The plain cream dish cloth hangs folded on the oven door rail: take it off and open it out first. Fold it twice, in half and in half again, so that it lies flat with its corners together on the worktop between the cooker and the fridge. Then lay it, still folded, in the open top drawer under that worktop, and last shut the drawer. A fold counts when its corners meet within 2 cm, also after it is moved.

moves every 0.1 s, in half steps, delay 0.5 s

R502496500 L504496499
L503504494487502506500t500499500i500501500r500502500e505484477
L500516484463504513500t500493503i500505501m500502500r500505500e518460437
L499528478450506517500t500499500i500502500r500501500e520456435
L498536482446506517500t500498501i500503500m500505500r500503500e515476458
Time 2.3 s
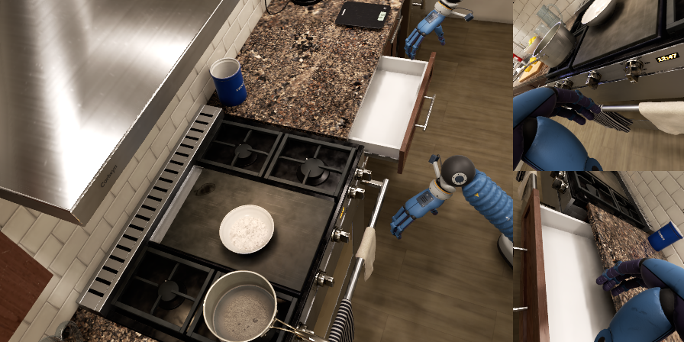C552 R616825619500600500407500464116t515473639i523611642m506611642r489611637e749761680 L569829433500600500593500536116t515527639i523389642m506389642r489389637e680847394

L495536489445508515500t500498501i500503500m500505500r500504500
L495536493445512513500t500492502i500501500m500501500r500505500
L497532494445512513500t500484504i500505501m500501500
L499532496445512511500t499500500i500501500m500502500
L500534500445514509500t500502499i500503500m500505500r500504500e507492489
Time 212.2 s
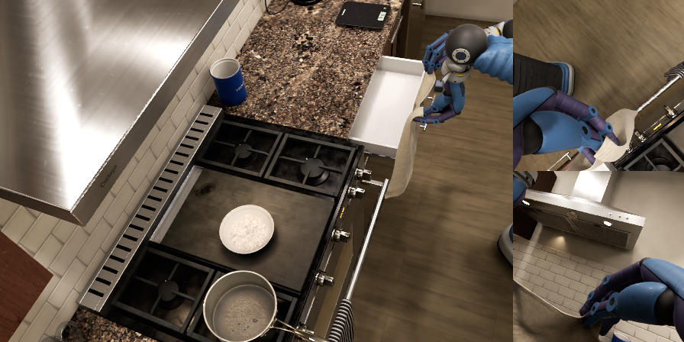C552 R585737496425559471434430529000t512541643i523548642m505551643r489542638e634810590 L568737458435572524434430529000t512462643i524458642m505451644r489458638e694711405

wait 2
R497498490500500498500 L507498488514488499500
R493502482498500496500 L511500477528476497500
R491504476498500494500 L512500469532474496500
R491504476498500494500 L513500473534474496500
R491504480498500494500 L513500475534474496500
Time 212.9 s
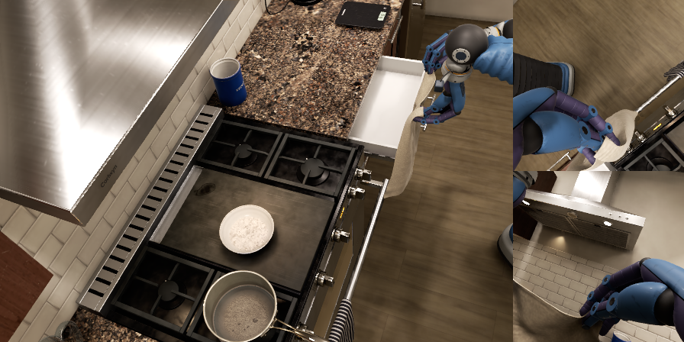C552 R585737496425559471434430529000t512541643i523548642m505551643r489542638e634810590 L568737458435572524434430529000t512462643i524458642m505451644r489458638e694711405

R491504482498500496500 L513502477534474496500
R491504482498500496500 L513500479534474496500
R491504482498500494500e499502486 L513502481534476494500
R491502480498500494500 L513504479536478494500
R489502481498500494500 L513502481536478496500i494513493
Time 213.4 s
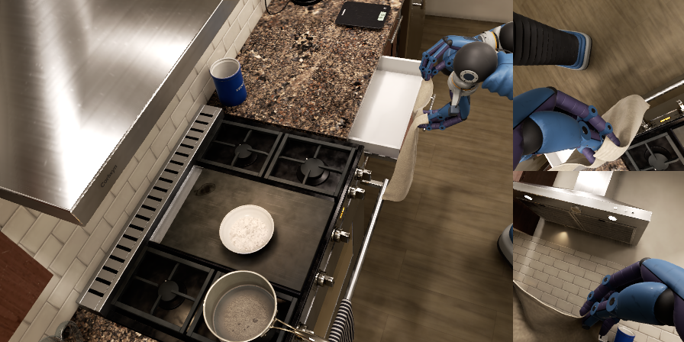C552 R582739492428562470431434530000t512541643i523548642m505551643r489542638e633811585 L569738453431567527429429496000t513462643i524458642m505452644r489458638e696715395

R491504478498500494500 L511506481536476494500
R491504480498500496500 L511504485536478494500
R491504482498500496500 L511506487536478494500i497515493
R489504483498500494500 L511504489536478494500
R491502480498500494500 L511506489536480494500
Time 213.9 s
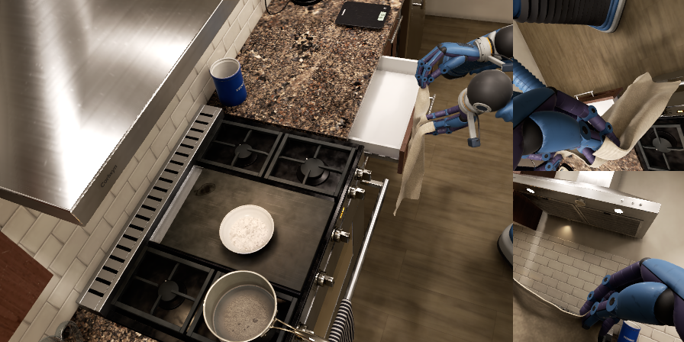C552 R578741487431565469428439532000t512541643i523548642m505551643r489542638e632811581 L572739448427561531432440458000t513461643i524458642m505452644r489458638e700723380

R491502480498500494500 L509506490538482494500i492512493
R491504480498500494500 L508508492538482492500
R491504480498500496500 L508508494538480492500
R489504481498502496500 L506506494536480492500i496515492
R491504482498502494500e497500482 L506508496536482490500e511544475
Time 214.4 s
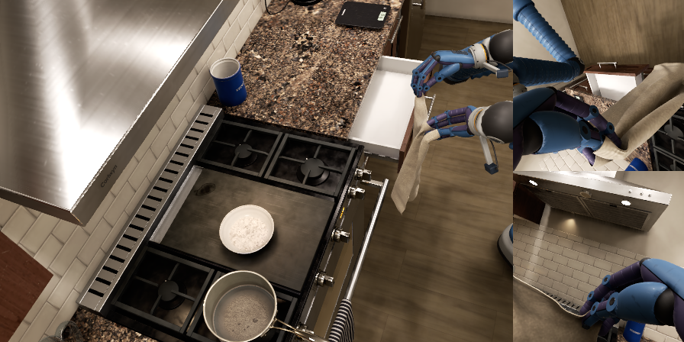C552 R575743482434568467425443533000t513541643i523548642m505551643r489542638e632812575 L573741445424556533440460431000t513461643i526459642m505452644r489458638e705733367

R491504482498500494500e499500484 L504506498535482488500i499517491
R489504483496500494500e499502482 L502506500535482484500
R489502483496500494500 L500504502535482484500
R489506483498500494500 L500512502535482484500
R489504483498500496500 L498508500535482484500
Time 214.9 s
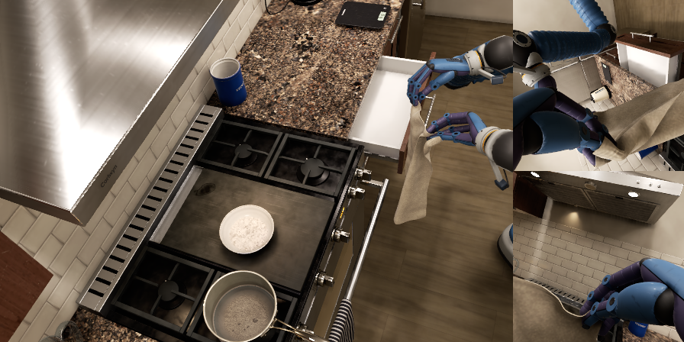C552 R572745477438570466422447534000t513541643i523548642m505551643r489542638e631812569 L574744443421550537454491412000t511460643i519455643m504452644r489458638e710745357

R489504483498500496500 L496508500533482484500
R489504483498500494500 L494508504533482484500
R491504482498500494500 L494510504533482484500
R489504483498500494500 L492510504533482484500
R489504483496500494500 L490508503535480482500
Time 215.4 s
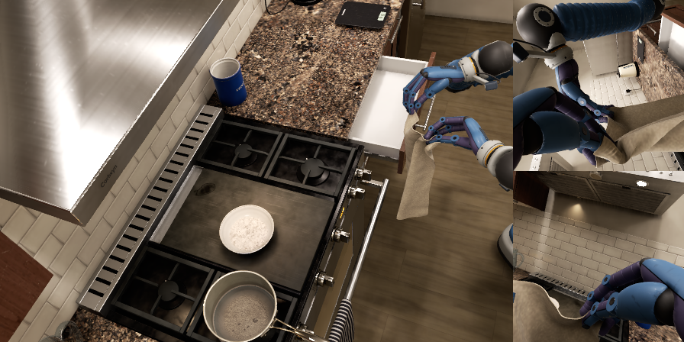C552 R569748472442573464419453536000t513541643i523548642m505551643r489542638e631811565 L574746443422548539471527408000t510461643i517452644m504452644r489458638e714754351

R489504483496500494500 L488510503535480482500
R489506483498500494500 L488510505533482484500
R489504483498500496500 L486510505533482484500
R489504483498500496500 L484512505533482482500
R491504484498500494500 L482512503531482482500
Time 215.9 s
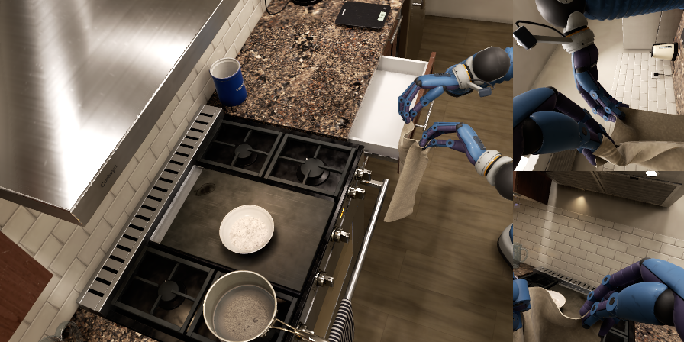C552 R565750466446575462417459537000t513541643i523548642m505551643r489542638e631811559 L571750443423548541495560420000t510462643i517452644m504453644r489458638e715762348

R489504485498500494500 L482510503531482482500
R489504485498500494500 L482508503533482482500
R491504484498500496500 L482508503531482484500
R495500490498500498500e502500492 L490506503518488491500
Re500498500 L498500504
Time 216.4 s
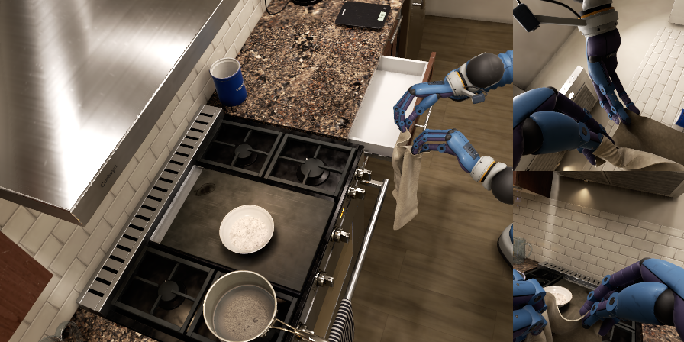C552 R562752461450577461415463538000t513542643i523548642m505551644r489542638e631811554 L568754444424548543517579442000t510462643i517452644m504453644r489458638e715766348

hold
L504496504500500500500
hold
hold
R500496504 L500496502
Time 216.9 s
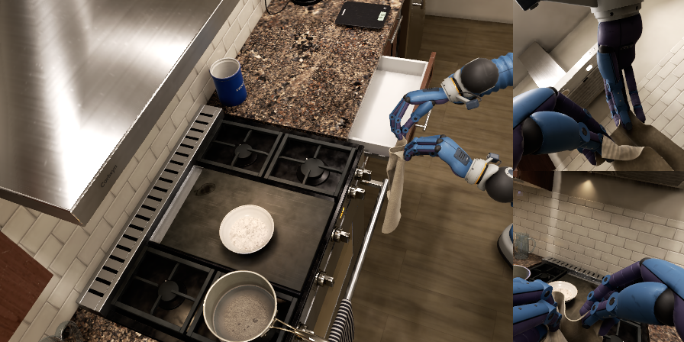C552 R559754456453578459413468538000t513542643i523548642m505551644r489542638e631811550 L562757444424548544536587468000t510462643i517453644m504453644r489458638e714769349

L500496504
R500496504
hold
hold
hold
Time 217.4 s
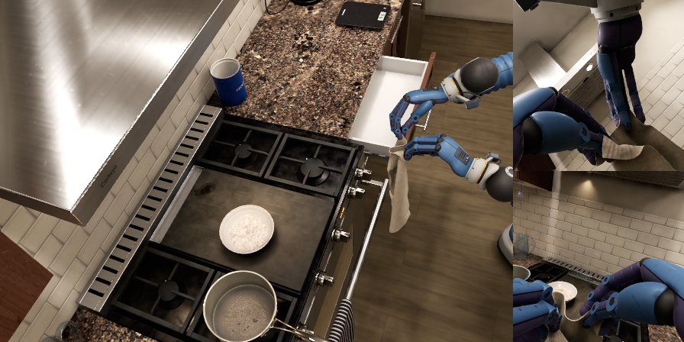C552 R559754457453578459413468538000t513542643i523548642m505551644r489542638e631810550 L563757444424548544536587468000t510462643i517453644m504453644r489458638e714768349

hold
hold
hold
hold
hold
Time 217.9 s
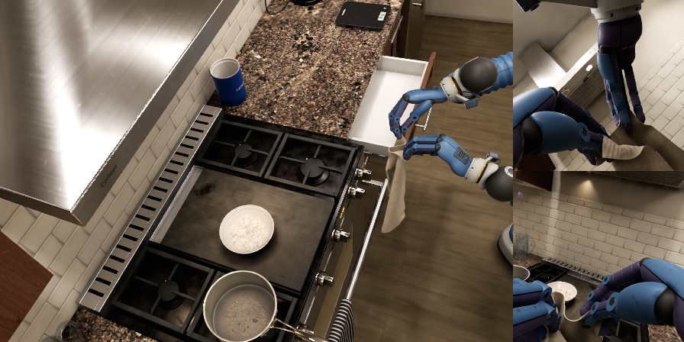C552 R559754457453578459413468538000t513542643i523548642m505551644r489542638e631810551 L562757445424548544536587468000t510462643i517453644m504453644r489458638e713768350

hold
hold
hold
hold
hold
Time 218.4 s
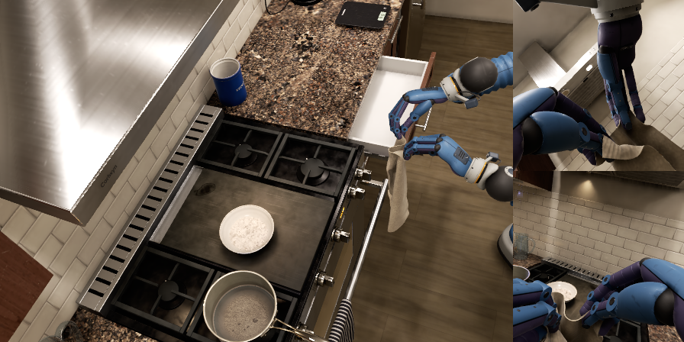C552 R559754457453578459413468538000t513542643i523548642m505551644r489542638e631810551 L562757445424548544536587468000t510462643i517453644m504453644r489458638e713768350

hold
hold
hold
hold
hold
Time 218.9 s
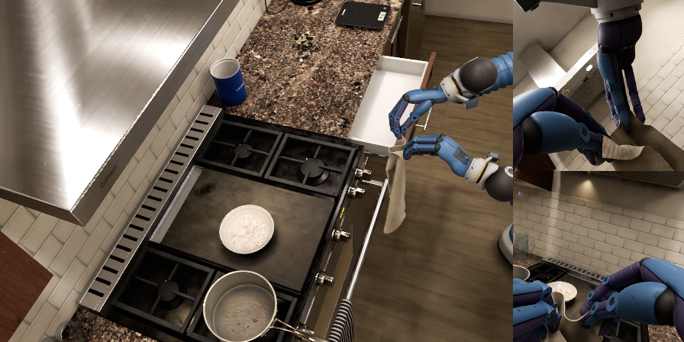C552 R559754457453578459413468538000t513542643i523548642m505551644r489542638e631810551 L562757445424548544536587468000t510462643i517453644m504453644r489458638e713768350

hold
hold
hold
hold
hold
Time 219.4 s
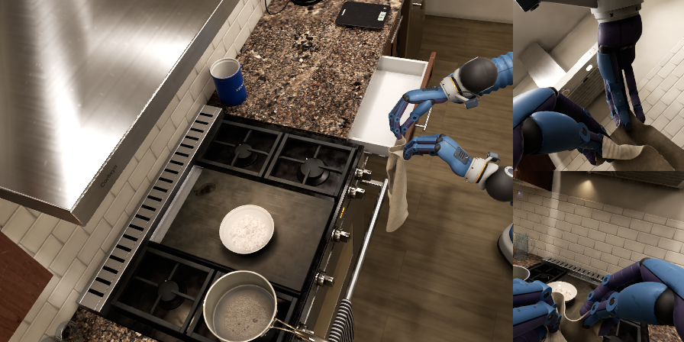C552 R559754457453578459413468538000t513542643i523548642m505551644r489542638e631810551 L562757445424548544536587468000t510462643i517453644m504453644r489458638e713768350

hold
hold
hold
hold
hold
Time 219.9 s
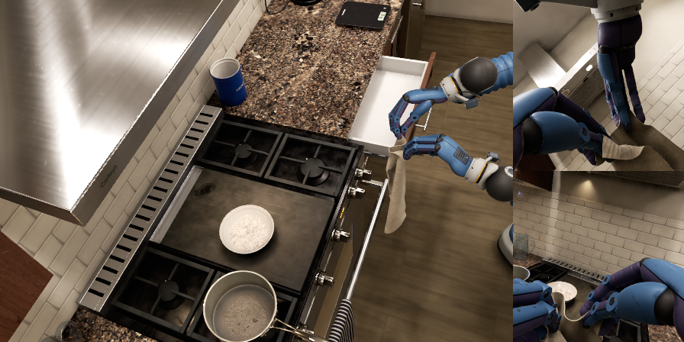C552 R559754457453578459413468538000t513542643i523548642m505551644r489542638e631810551 L562757445424548544536587468000t510462643i517453644m504453644r489458638e713768350

hold
R488502507 L486500509
R475508513 L473502515
R467512516 L465504520
R467510516 L465504518
R467510516 L467502518
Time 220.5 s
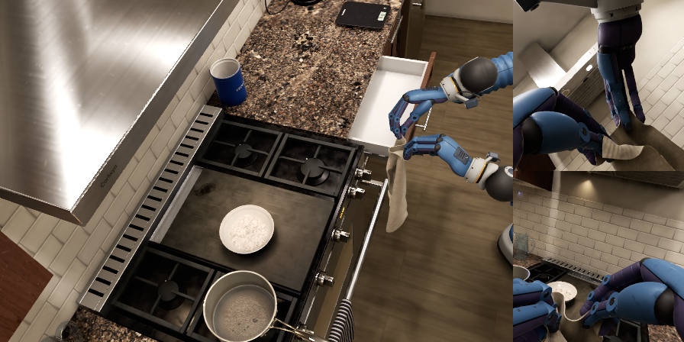C552 R559754457453578459413468538000t513542643i523548642m505551644r489542638e631810551 L562757445424548544536587468000t510462643i517453644m504453644r489458638e713768350

R469510514 L469502518
R469510514 L469502518
R469510514 L469504516
R469510516 L467504516
R471510514e499498510 L471502518
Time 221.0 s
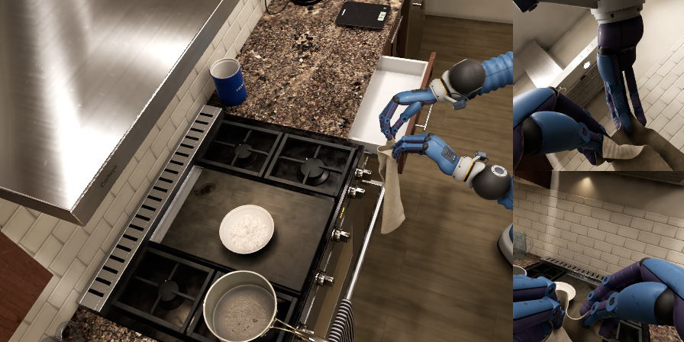C552 R552757460453578459413468538000t513542643i523548642m505551644r489542638e631811552 L555759448424548544536587468000t510462643i517453644m504453644r489458638e708770355

R484504507 L483500511
hold
R504494498
hold
L504494498
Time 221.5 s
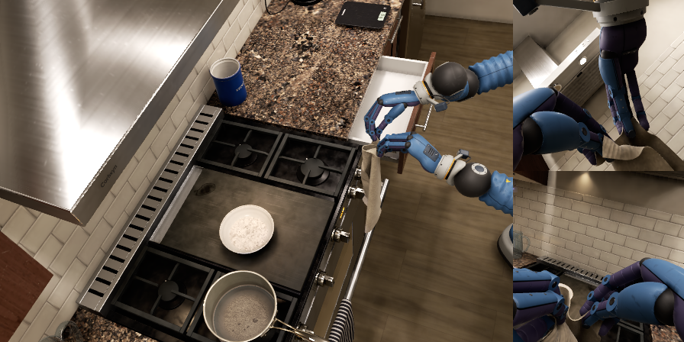C552 R542761463453578459413468538000t513542643i523548642m505551644r489542638e631812555 L545760452424548544536587468000t510462643i517453644m504453644r489458638e700773363

hold
L504494498
R504496498 L504494496
hold
hold
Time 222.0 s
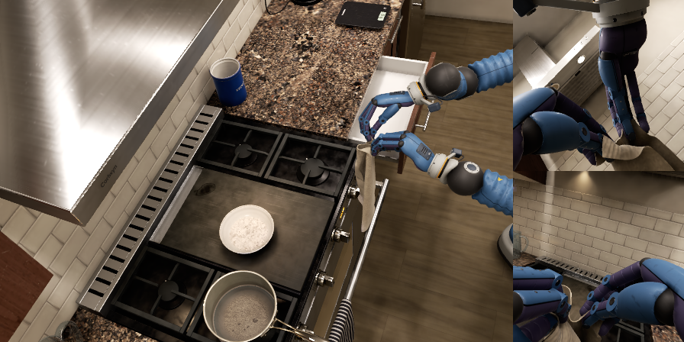C552 R540762464453578459413468538000t513542643i523548642m505551644r489542638e631812556 L543761454424548544536587468000t510462643i517453644m504453644r489458638e698773366

R504496500
hold
hold
hold
hold
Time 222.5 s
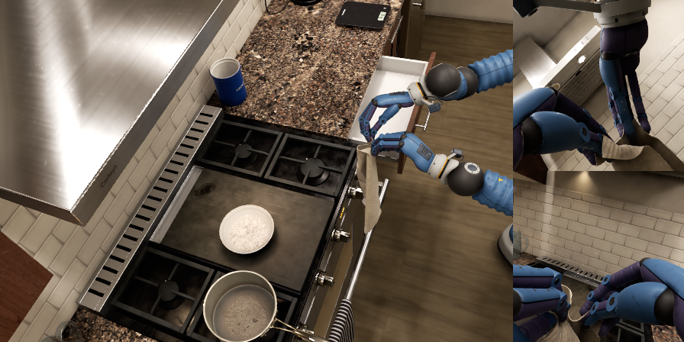C552 R540762464453578459413468538000t513542643i523548642m505551644r489542638e631812556 L543761453424548544536587468000t510462643i517453644m504453644r489458638e698773366

hold
hold
hold
hold
hold
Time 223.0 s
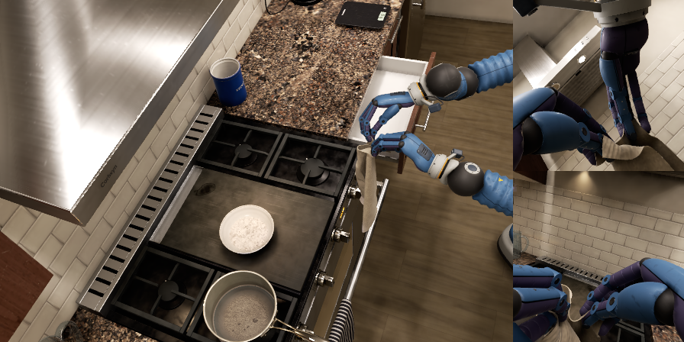C552 R540762464453578459413468538000t513542643i523548642m505551644r489542638e631812556 L543761453424548544536587468000t510462643i517453644m504453644r489458638e698773366

hold
hold
hold
hold
hold
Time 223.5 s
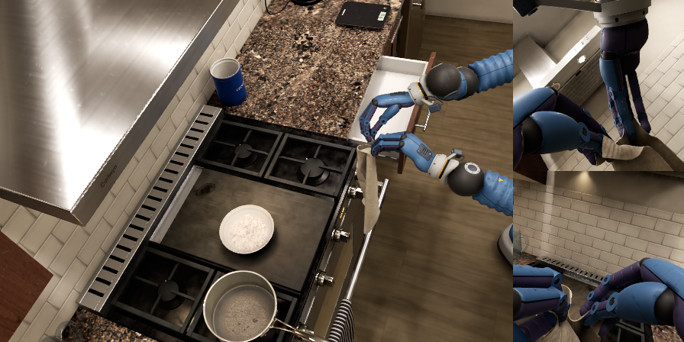C552 R540762464453578459413468538000t513542643i523548642m505551644r489542638e631812556 L543761453424548544536587468000t510462643i517453644m504453644r489458638e698773366

hold
hold
hold
hold
hold
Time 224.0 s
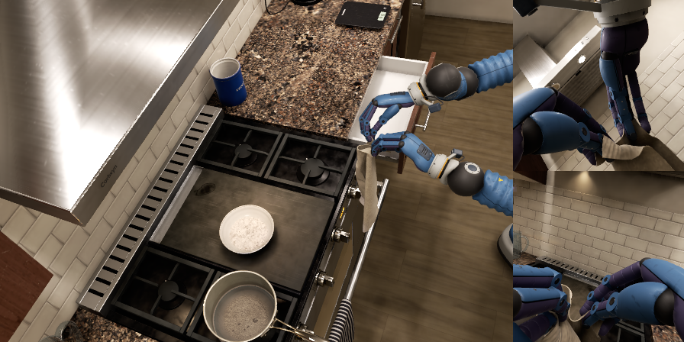C552 R540762464453578459413468538000t513542643i523548642m505551644r489542638e631812556 L543761453424548544536587468000t510462643i517453644m504453644r489458638e698773366

hold
L504496500502498500500
R502496500500494500500 L504498504502494500500
R500498502500488500500 L506498506500492500500
R498498504500488500500 L506498508500490500500
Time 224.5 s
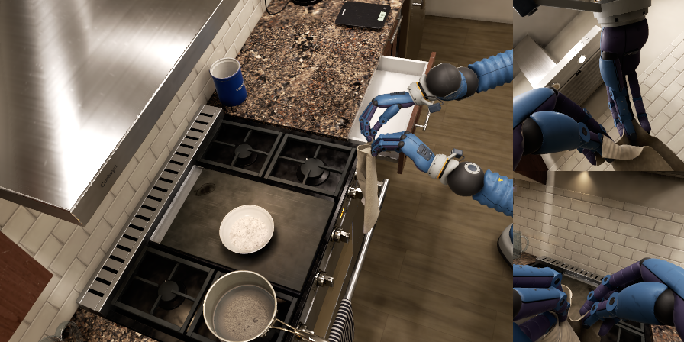C552 R540762464453578459413468538000t513542643i523548642m505551644r489542638e631812556 L543761453424548544536587468000t510462643i517453644m504453644r489458638e698773366

R498498504500488500500 L506498508500488500500
R498498502500486500500 L506500508500488500500
R498498502498486500500 L506498508500490500500
R498498504498486500500 L506500508500490500500
R498498502500486500500 L506498508500488500500
R498498502500488500500 L506496506500488500500e496488506
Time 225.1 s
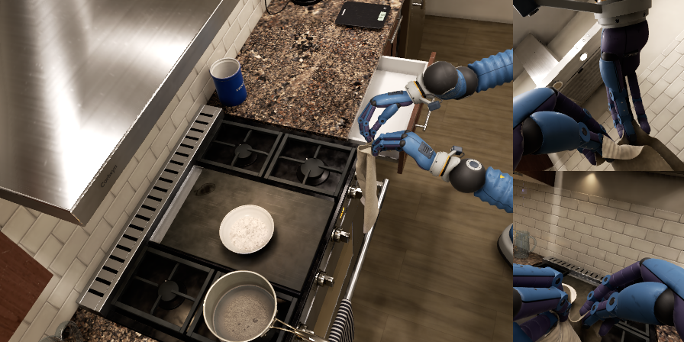C552 R540762464456578456411468533000t513542643i523548642m505551644r489542638e631812558 L543761454422548540538588470000t510462643i517453644m504453644r489458638e699772365

R500496502500488500500 L506498506500490500500
L506498504500494500500
hold
hold
hold
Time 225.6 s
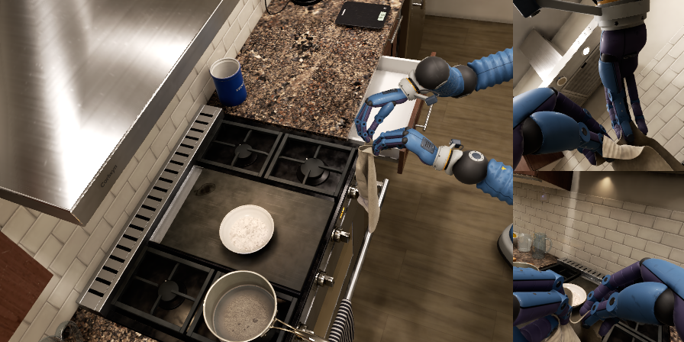C552 R539763465462578451408469522000t513542643i523548642m505551644r489542638e632813561 L544762456419548533541588474000t510462643i517453644m504453644r489458638e699769365

hold
hold
hold
hold
hold
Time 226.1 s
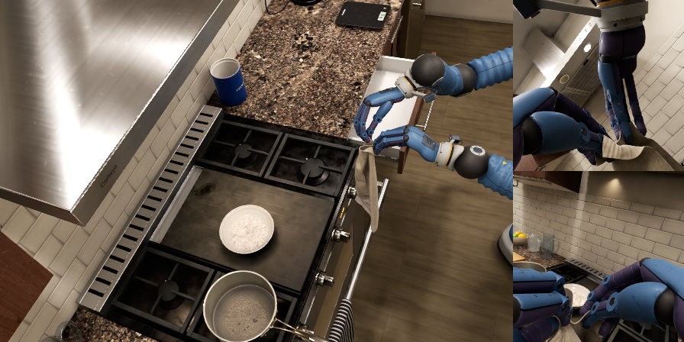C552 R538763465465578449406469516000t512542643i523548642m505552644r489542638e632814562 L544762456417548528542587476000t510462643i517453644m504453644r489458638e699767365

hold
hold
hold
hold
hold
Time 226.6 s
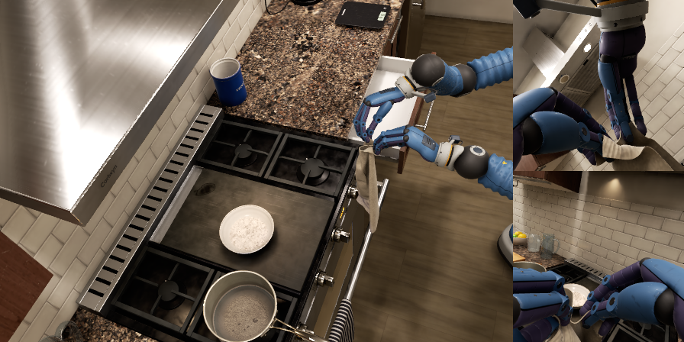C552 R538763465465578449406469516000t512542643i523548642m505552644r489542638e632814562 L544762456417548528542587476000t510462643i517453644m504453644r489458638e699767365

hold
hold
hold
hold
R500494498500508500500 L514494495500504500500
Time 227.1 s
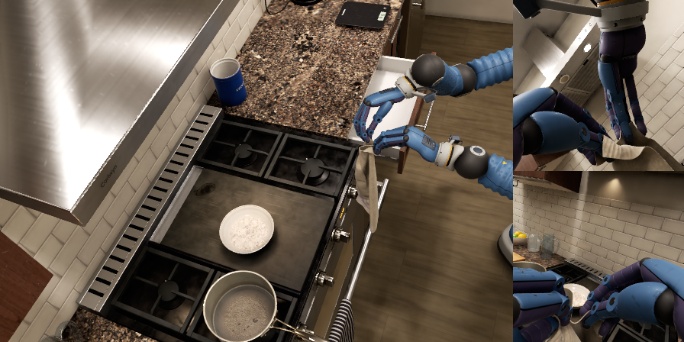C552 R538763465465578449406469516000t512542643i523548642m505552644r489542638e632814562 L544762456417548528542587476000t510462643i517453644m504453644r489458638e699767365

R498492500500518500500 L525492489500508500500
R500490498500524502500 L531490484500510500500
R500492498502524502500 L531490486502510500500
R500492498502524500500 L529490486502510500500
R498492500500524500500 L529492488500512500500
R498492500500524500500e497484478 L529492488500512500500
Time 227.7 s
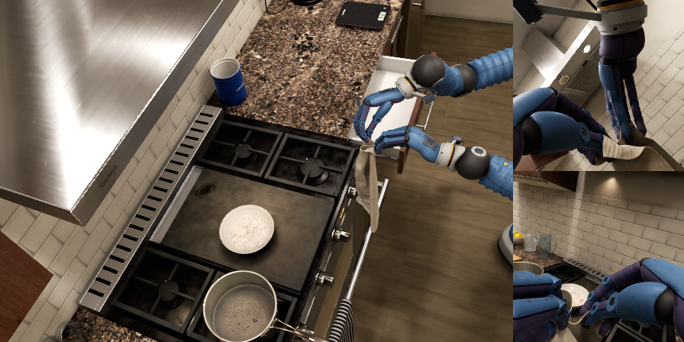C552 R538763465463578450407469520000t513542643i523548642m505552644r489542638e631813561 L546762456418548530542587475000t510462643i517453644m504453644r489458638e699767364

R498492500500524500500 L530492490500510500500
R498490502500524500500t504525494 L529492488500510500500
R498492502500524500500 L527492489500510500500
L518494493
hold
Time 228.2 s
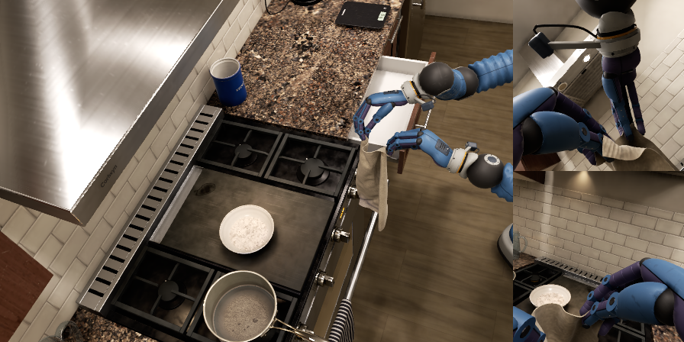C552 R536762466453578460414469540000t513542643i523548642m505551644r489542638e631811556 L553761453421548538539587471000t510462643i517453644m504453644r489458638e705768358

R502496502502502500500r500499500 L502496502500502500500
Rt504526494i496485493
R502496502500500500500
R502496502m500488495
hold
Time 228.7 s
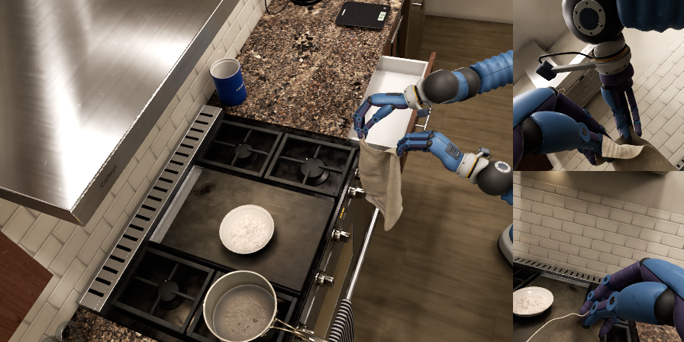C552 R535760466446578468422469555000t513542643i523548642m505551643r489542638e630808551 L559760451424548544537587468000t509462643i517453644m504453644r489458638e709770353

R502496502
Ri497485493 L502496504
hold
R502494502
hold
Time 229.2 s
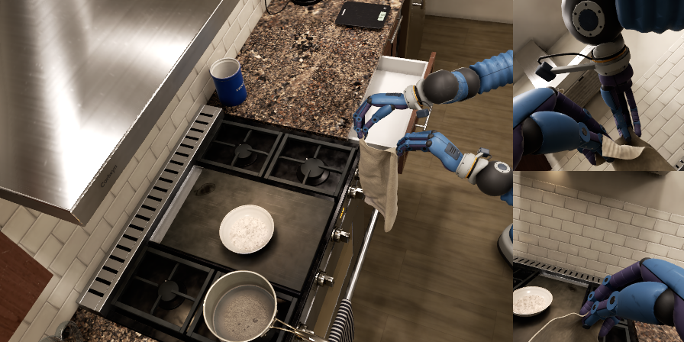C552 R535761466446578469422469555000t513541643i522548642m505550643r489542638e630807550 L559760451424548544537587468000t509462643i517453644m504453644r489458638e709770353

hold
hold
hold
hold
hold
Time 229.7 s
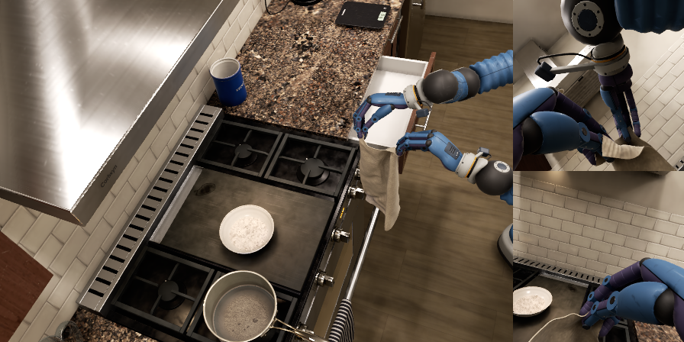C552 R534760466446578469422469555000t513541643i522548642m505550643r489542638e630807551 L559760451424548544537587468000t509462643i517453644m504453644r489458638e709770354

hold
hold
hold
hold
hold
